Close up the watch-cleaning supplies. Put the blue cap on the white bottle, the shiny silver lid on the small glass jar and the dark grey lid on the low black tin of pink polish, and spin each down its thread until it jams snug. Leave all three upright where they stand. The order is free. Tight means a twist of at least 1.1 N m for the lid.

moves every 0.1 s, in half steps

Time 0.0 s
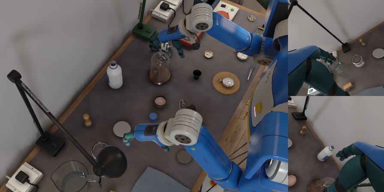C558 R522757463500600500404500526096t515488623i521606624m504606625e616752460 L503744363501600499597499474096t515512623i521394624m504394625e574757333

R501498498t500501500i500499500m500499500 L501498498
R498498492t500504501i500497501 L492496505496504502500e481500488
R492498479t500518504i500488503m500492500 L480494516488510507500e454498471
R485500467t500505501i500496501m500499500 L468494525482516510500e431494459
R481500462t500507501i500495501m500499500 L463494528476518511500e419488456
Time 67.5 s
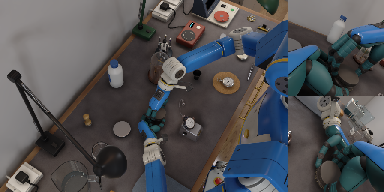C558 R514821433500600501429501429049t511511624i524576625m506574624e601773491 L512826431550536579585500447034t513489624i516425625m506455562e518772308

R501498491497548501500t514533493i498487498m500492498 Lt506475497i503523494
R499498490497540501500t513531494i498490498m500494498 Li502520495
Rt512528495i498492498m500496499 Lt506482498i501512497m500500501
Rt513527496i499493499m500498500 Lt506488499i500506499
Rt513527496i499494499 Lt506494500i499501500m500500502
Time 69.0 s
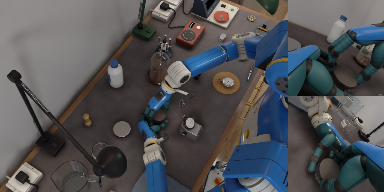C558 R514821433500600500416500446048t522513624i522579625m505574624e605777488 L512826431549536579585500447055t515503624i515408625m506458569e519773308

Rt498528495i499485498 Lt501495500m500499507
Rt498527495i500486498m501493499 Lt500494500m500498507
Ri500486498 Lm500498505
R502498497t499528494i500485497 L503496502
Rt499527495i499485498m500492498 L510496504
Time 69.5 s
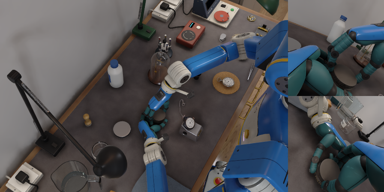C558 R514821433500600500416500446049t519513624i523579625m506575625e605777488 L512826431549536579585500447051t515498624i515409625m506456576e519774308

L515496507m500500501
hold
L511496505t500498500
Rt501530494 Lm500501500
hold
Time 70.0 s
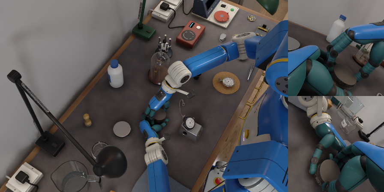C558 R514821433500600500416500446049t516512625i523577625m506574625e605777488 L513826432549536579585500448050t516497624i515409625m506456576e521775307

Rt502532493i499486498m500492498 Lt499499500
Lm500501500
Rt503531494 Lt499498500i500501500m500501499
Ri499487498m500493498 L511494505
Rt502530494 Lt500499500i500512500
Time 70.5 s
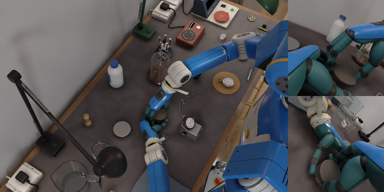C558 R514821433500600500416500446049t516512625i524577625m506574624e605777488 L513826432549536579585500448049t515497624i515411625m506456574e521775307

Rt502529494i499488498m500494498 Li500513500
Rt503528495i498489498 Li500511500
Rt503527495 L508496505t500488500m500501499
Rt504527495m500495499 Lt501472498i502517497m500500497
Lt503458493i504531491
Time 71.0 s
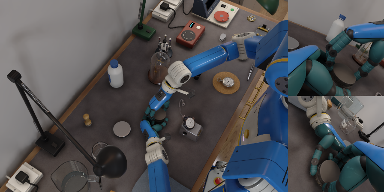C558 R514821433500600500416500446049t515511624i524577625m506574624e605777488 L514826432549536579585500447038t515492624i516424625m506455572e522776307

Rt504529494i499489498m500494498 Lt503456490i504535488m500500497
Rt505532493i499487498m500493498 Lt504452487i504540485m500500497
Rt505533493
Rt505532493 Lm500500497
Rt505531494i498487498 Lt505454487i504538486
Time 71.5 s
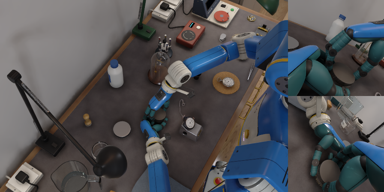C558 R514821433500600500416500446049t515512624i524577625m506574624e605777488 L514826432549535579585499447036t514490625i517425625m506453569e521776307

Rt505530494 Lt505458489i503535488m500500497
Rt505529494i498488498m500494498 Lt505463492i503531491
R499500497500504500500t505527495i498489498 Lt503469494i503524494
R499500497500518500500m500495499 Lt502473496i504521496m500500498
R501500498501532498500t505526496 Lt502476496i503519496
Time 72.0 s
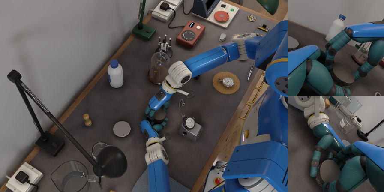C558 R514821433500600499413499450049t515512624i524577625m507574624e606778487 L514826432550535579585499447037t515490624i515424625m506452567e521775308

R500500500501542498500 Lm500501498
R499500502503546499500 Lt503471495i502524494
R500500504503548499500t508527495 Lt504462492i503531490
R498500506501546498500t511528495m498494498 Lt505458490i504535488
R498500506501532498500 Lm501502499
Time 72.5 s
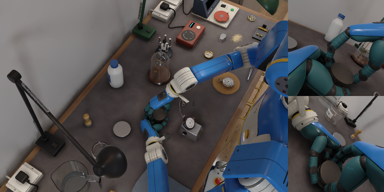C558 R515820432499600499402499480049t510512624i525576625m508575625e610784481 L514826433551535578584498446037t514491624i515425625m506452564e520774309

Rt514529494i497489498m497492497 Lt505459490i504533489
R497502505503510499500t515531494i497488498m497491498 Lt505460491i504531490
Lt505463492i504529492m500502500
Rt516531493i497487498 Lt504466494i504526494
Rt517531494 L503498499t504470495i503523494m500502500
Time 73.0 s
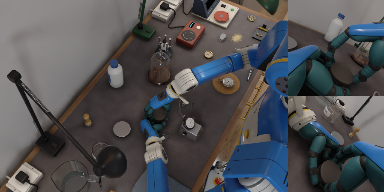C558 R515821432499600500402499482049t511512624i525577625m508575624e610785479 L514826432551536578584498446037t514491624i515425625m507453563e519773309

R498502506501514498500t517530494i497488498 Lt504473496i503521495
R498502506501528498500 Lt504474497i502519496
R498502506501532498500t516529494m498492498 Lt504475497
Rt513529494 Lt505471496i502523495
Rt512530494 Lt506467494i504529492
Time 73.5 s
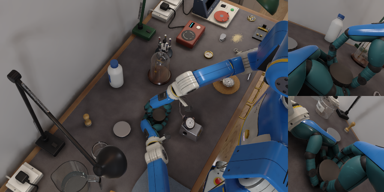C558 R515821433499600500400499495049t520511625i523577625m506574624e610788476 L514826432551536578584499446036t514490624i515425625m507454563e520774308

Rt507533493i498486498 Lt505465493i504529491
Rt506534492i498485497m499493498
Rt504526495i499488498m499494499
Rt502509500i500496500m500498500 Li503527492
Rt501498500i500501500m500501500
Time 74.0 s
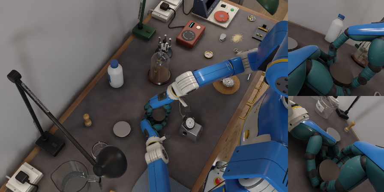C558 R515821433500600500400500496050t519511625i523578626m506574624e610788476 L514826432550536579585500447036t516490624i515426625m507454563e521775308

Rt501497500i500503500m500503500 Lt504467494i503526493
R502500501500504500500t502496500i500505500m500505500 Lt503468494i503525493
Rt499492499i500513499m500516501
Rt497494500i501514500m500519502 Lt502469495i503524494
R499498502t496498500i501514499m500520502
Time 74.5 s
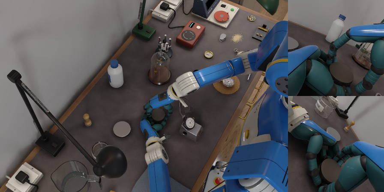C558 R515821433500600500400500497066t518502624i523586626m506581624e611788475 L514826432549536579585499448035t518490624i515425625m507454563e522776308

Rt497501500i501512499m500519501
Rt498502500i501510499m500519501 Lt500471495
R493496503i501509499m500519501
R493476503m500519501
R495452504i500507499m500520500 Lt499470494
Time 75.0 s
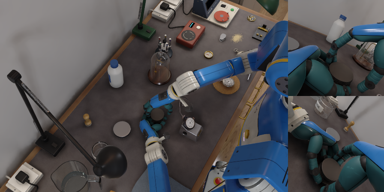C558 R515820433500600500400500497070t516504624i525591625m506587625e610788475 L513826432549536580585499448035t518489624i515424625m507454563e522776308

R496428510 Li503527493
R502418515m500505500 L510498504i503528492
R507408526i500498500m500490501 L505494518
R511402535i499494501m500487501 L509492539t498471495i502527493
R514398542i499493501m500489500 L511490557
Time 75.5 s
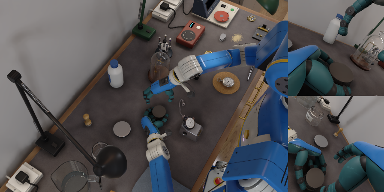C558 R516799439499600500400499497073t515504624i524592625m506593626e605783481 L515826437549536579585500447035t517489624i515425625m507454563e525779310

R514402542 L515494566i502525493
R512416536i500498500 L514494571t499472495i503523494
R510434525 L514496568t499473496i503522495
R506462513 L511498557t499474496
L509500546i503523494
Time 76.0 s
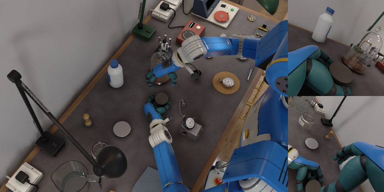C558 R518783445499600500400499497070t516504624i524589625m506589625e602777487 L518825453549536579585500447035t516490624i515425625m507454562e534789323

L507502538t499473495i503524494
L507502530t499479497i502519496
L505500518t500493500i500506499
L503498507t500501500i499499500m500500501
Lt500503500i499497500m500500501
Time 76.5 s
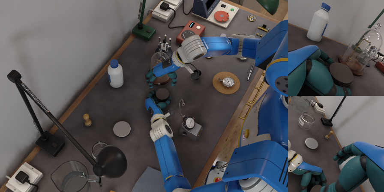C558 R518784446500600500400500497070t516504624i524589625m506589625e602777487 L519826458549536579585500447037t516491624i515424625m507454563e536790329

Lt500504500i500495500m500499500
Lt499511500i500484500m500501505
Lt499508500i500486500m500501506
Lt499502500i500492500m500502508
Li500499500m500502505
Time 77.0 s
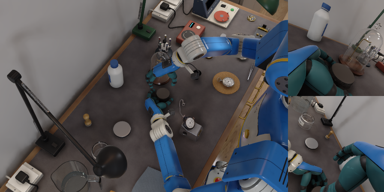C558 R518784445500600500400500497070t516504624i524589625m506589625e602777487 L519826458549536579585500447054t515501625i515408626m507456569e536790329

Lt500497500m500501505
hold
hold
hold
hold
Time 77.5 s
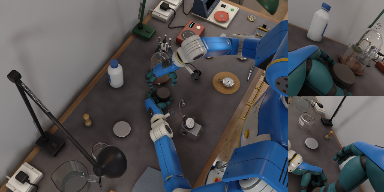C558 R518784445500600500400500497070t516504624i524589625m506589625e602777487 L519826458549536579585500447050t515498625i515408626m507457574e536790329

hold
hold
hold
R494502498487508501500t500498500i500502500m500502500 L489484476
R488508500475518503500t500495500i500505500m500505500 L476472456
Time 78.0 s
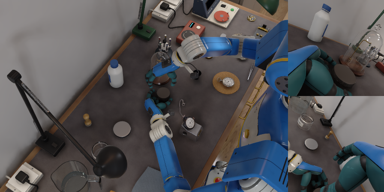C558 R517784446499600496400499500072t515503624i524590625m506590625e602777487 L518825456549536579585500447050t515498625i515408626m507457574e535789329

R484512499466524502500i500504500 L462462438496498502500
R483512496465524503500t500495500i500505500m500505500 L458456435491494506500t500502500i500499500
R485514498466522505500i500503500 L456460439481488511500
R487514499466522505500t500496500i500504500m500504500 L453464447469480518500t500503500i500497500
R486514500467524507500 L454468454458472521500
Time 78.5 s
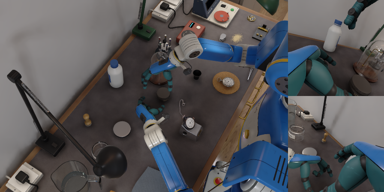C558 R513787444494596471402499517085t515497624i524597626m506597626e607784480 L508818444541548578588500453053t515500625i515407626m507457574e544794319

R484514499466524509500t500496500i500504500m500504500 L453472458452468519500t500503500i500497500
R485516498466524509500 L453472458449466517500e511506531
R485516498467524510500t500496500i500504500m500504500 L452472460449468517500t500503500i500498500e476492527
R486518496466524512500 L449470461447468516500e450480530
R486518496467524515500t500497499i500503499m500504500 L448472459446470511500t500502500i500497500e431468534
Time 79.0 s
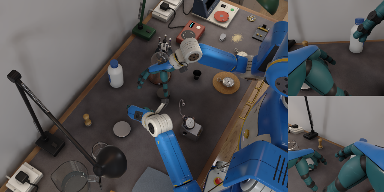C558 R508791443478581446408500538096t515491624i524603625m506602626e614792470 L494813432511582555598499481060t515504624i515402626m507457574e547796325

R486516496469524516500 L449470461445470508500i500498500e424460544
R485518498468526517500t500498499 L449472461445470505500t500501500e429456552
R484520495465528521500i500501500m500501500 L451474462446470503500t500501500e425448554
R485522493463530524500t500498500i500501500m500502500 L449476461445470501500e422438555
R485522493465530525500 L451476462451472499500e427436551
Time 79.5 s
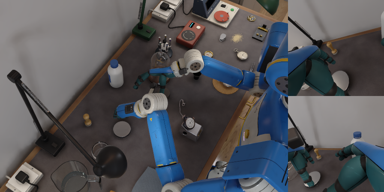C558 R504796442453559434418500558096t515488623i524606624m506606626e623799454 L481807421500599516600499506062t515506624i515401626m507457574e530785335

R484520492467530526500e535514434 L457478468456474498500e435434546
R489514495477520518500 L473484478471482498500e456452529
L489492488
hold
hold
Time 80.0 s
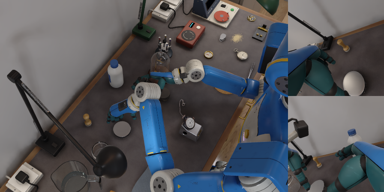C558 R501798442440544433425500566096t515487623i524606624m506606626e627801445 L477805417500600500599500517062t515506624i515401626m507457574e521776341

hold
hold
hold
L500498500
L500500500
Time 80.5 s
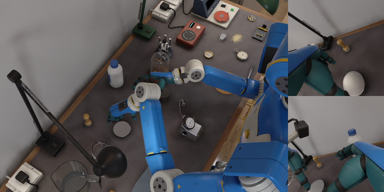C558 R501798442441544433425500566096t515488623i524606624m506606626e627801445 L477805417500600500599500517062t515506624i515401626m507457574e521776341

hold
hold
hold
hold
Li501499500m499500503
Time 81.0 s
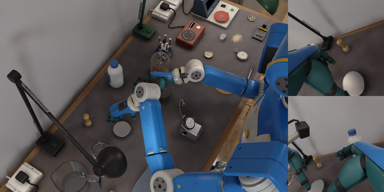C558 R501798442441544433425500566096t515488623i524606624m506606626e627801445 L476806417500600500599500516062t515506624i515401626m507457574e521776342

Lt500502500i504497500m499497520
Lt500504499i507495499m498476542
Lt500505499i507495499m500453544
Lm501449528
Lm502463508
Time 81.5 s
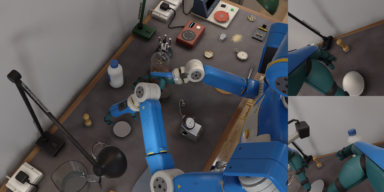C558 R501798442441544433425500566096t515488623i524606624m506606626e627801445 L476806417500600500599500516095t515511623i523395624m506408626e521776342

Li501499500m501479501
hold
Lm500495500
hold
hold
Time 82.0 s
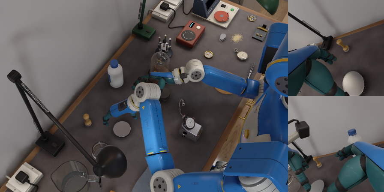C558 R501798442441544433425500566096t515488623i524606624m506606626e627801445 L476806417500600500599500516096t515512623i524394624m506394626e521776342

hold
hold
hold
hold
hold
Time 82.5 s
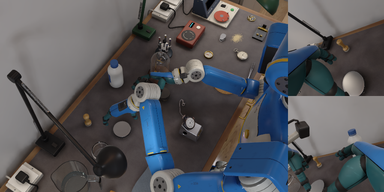C558 R501798442441544433425500566096t515488623i524606624m506606626e627801445 L476806417500600500599500516096t515512623i524394624m506394626e521776342

hold
hold
hold
hold
hold
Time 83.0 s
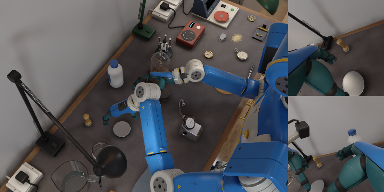C558 R501798442441544433425500566096t515488623i524606624m506606626e627801445 L476806417500600500599500516096t515512623i524394624m506394626e521776342

hold
hold
hold
hold
hold
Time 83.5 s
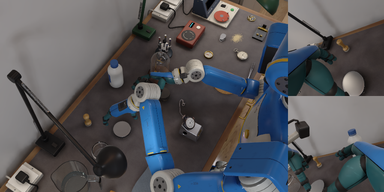C558 R501798442441544433425500566096t515488623i524606624m506606626e627801445 L476806417500600500599500516096t515512623i524394624m506394626e521776342

hold
hold
L501518498
L502540501
L502558501
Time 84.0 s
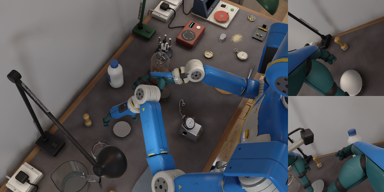C558 R501798442441544433425500566096t515488623i524606624m506606626e627801445 L477811418500600500599500516096t515512623i524394624m506394626e522777341

L501556503t500499501i500502501m500502500
L500548500
L500538500t500496501i500504501m500504500
L500530500t500494502i500504501
L501528498t500496501i500502500m500504500
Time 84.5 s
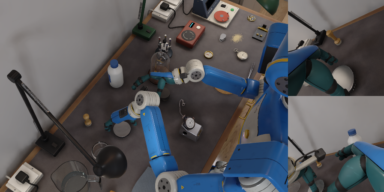C558 R501798442441544433425500566096t515488623i524606624m506606626e627801445 L476821418500600500599500516092t515507625i523403627m506398625e525780342

L501528498t500496501i500497499m500501500
L501524498t500491502i500499500m500504501
L503514499t501500500i501495499m500501500
Lt500494501i500498500m500504500
Lt500488501i500503501m500508500
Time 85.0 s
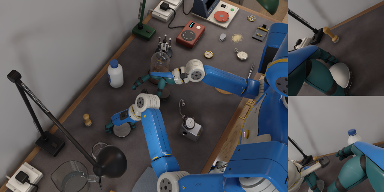C558 R501798441441544433425500566096t515488623i524606624m506606626e627801445 L476825418499600500599501516085t515500626i523401626m506400625e526781342

Lt500483501i500506501m500511500
Lt501485500i500506501
Lt501487500i500505501m500507500
R499498497 Lt501488499i500505500m500506500
Lm500507500
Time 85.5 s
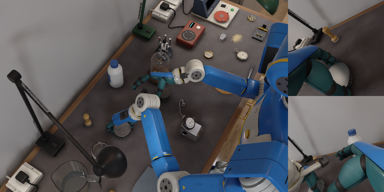C558 R501798441441544433425500566096t515488623i524606624m506606626e627801445 L477825418500600500599500516067t515490626i523408628m506408625e526781342

hold
Lt500489499i500504500m500509500
Lt500488498i500505499m500510499
R490502489499496502500 L499490494
R471510475499490502500 L499466494t500486499i500505500m500512499e486488496
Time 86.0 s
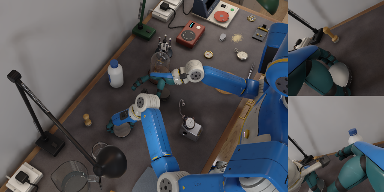C558 R500798440441544432424500565096t515488623i524606624m506606626e627801445 L476824418500600500599500516066t516491625i524411626m506409625e526781342

R448518455496480502500 L495434490500494500500t500483498i500507500m500514499
R428524438495470504500 L489410484500482500500
R416530427492464505500 L483400470500470500500
R412532422492462505500 L479394463500464500500
R409532423492464505500 L468410446500462500500
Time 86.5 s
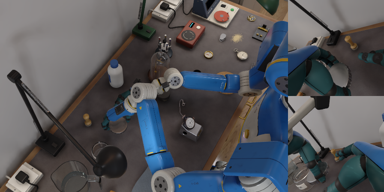C558 R485804427457539419412500547096t515488623i524606624m506606626e610798454 L474806413500600500595500532065t515491625i524412626m506410625e522776343

R410532421492464505500 L455438426498462499500e474478486
R410532421492464502500 L445474408498464499500e478486467
R411532420492464502500e363454481 L442494401498466499500e483492456
R419526430493468503500e372450466 L447508412500470500500e488496459
R437520446496476502500 L460512429500476500500e492498469
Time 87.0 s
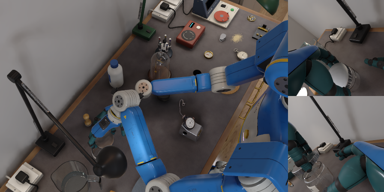C558 R463813407484532406401500517096t515488623i524606624m506606626e580789453 L460799393500600500581500559065t515491625i524412626m506410625e517773336

R462512464497484501500 L476508456500484500500
L491502477
L499498494499496502500
R503496502
L503496502
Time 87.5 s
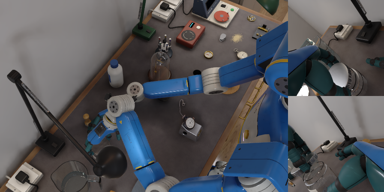C558 R460814403489531406401500512096t515488623i524606624m506606626e571785449 L458800388500600500577500564065t515491625i524412626m506410625e517773333

Lt499481498m501512498
hold
hold
L503496502
hold
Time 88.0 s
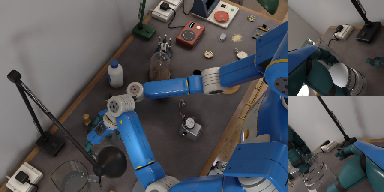C558 R460814403489531406401500512096t515488623i524606624m506606626e571785449 L458800389500600500577500564065t514491625i524412626m507410625e517773333

hold
hold
R498508480 Lt502482499i499505500
R495518459t500503501
R494524442t500508502i500497501m500497500
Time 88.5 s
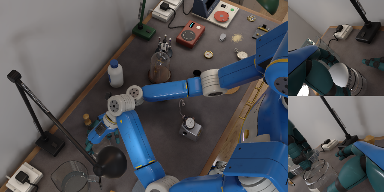C558 R459816400489531406401500512096t515488623i524606624m506606626e570785447 L458800389500600500577500564065t515491625i524412626m507410625e517773333

R494524442t500504501i500496501m500495500
R495524445t500511503i500494502m500494501 L498498499
R496520450t500498500i500499500m500498500 L496496502
R499512468
Rm500501499e489492495
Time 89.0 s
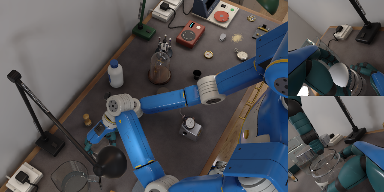C558 R458822388489531406401500512092t515493625i524598627m506601626e566784438 L457800389500600500577500564065t515491625i524412626m507410625e516773334

R503498499
Rt500506500i500501499m500495500
R503496499t500512500i500495499m500488500
Rt500511500i500500499m500488500 L503498499
Rt500507500i500508498m500488500
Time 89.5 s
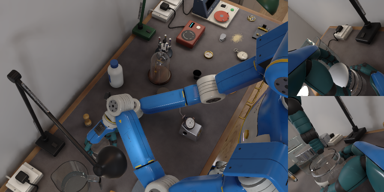C558 R458822388489531406401500512077t515502624i523595626m506592625e566783438 L457800389500600500577500564065t515491625i524412626m507410625e516773334

Rt500506501i500503500m500498500
Rt501524500i500490502m500490499
Rt502541495i499478502m500482497
Rt503546492i499481501m499478496
Rm499478496
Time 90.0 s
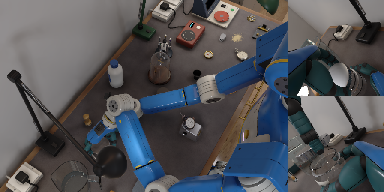C558 R458822388489531406401500512072t515505625i523592627m506591625e566783438 L457800389500600500577500564065t515491625i524412626m507410625e516773334

Rt503544491i499484500m499476496
hold
hold
hold
hold
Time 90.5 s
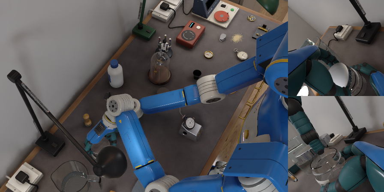C558 R458822388489531406401500512071t516506625i523593627m506592625e566783438 L457800389500600500577500564065t515491625i524412626m507410625e516773334

hold
hold
R503496502
hold
Rt501542492m500474496
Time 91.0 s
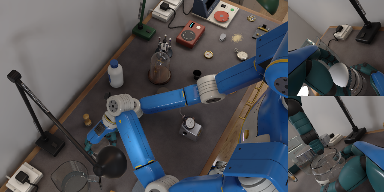C558 R458822388489531406401500512071t516507625i523593627m506592625e566783439 L457800389500600500577500564065t515491625i524412626m507410625e516773334

hold
hold
L497514501
L494528501
L494534501
